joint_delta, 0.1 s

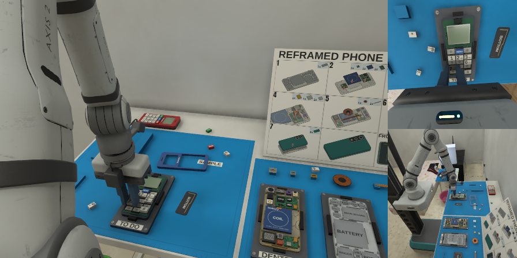R joints -22 34 135 -1 11 21, 397 134 33, 0 0 -100, 4 -100 0, 16. Torso joints 537. Camera 0 -168 518, 80 27 -54, 29 -96 -6

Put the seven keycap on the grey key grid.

R500501500500499500515
